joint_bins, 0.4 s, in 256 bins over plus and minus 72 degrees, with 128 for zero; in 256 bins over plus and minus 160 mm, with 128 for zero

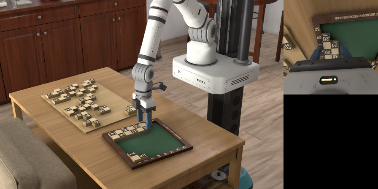R joints -18 44 108 0 28 -154, 545 162 41, -1 0 -100, 14 99 0, 61. Torso joints 562. Base. Camera 1389 1277 835, -54 -72 -43, -80 60 -2

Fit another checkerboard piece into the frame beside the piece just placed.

137 124 129 128 131 142 83 128 128 128 128
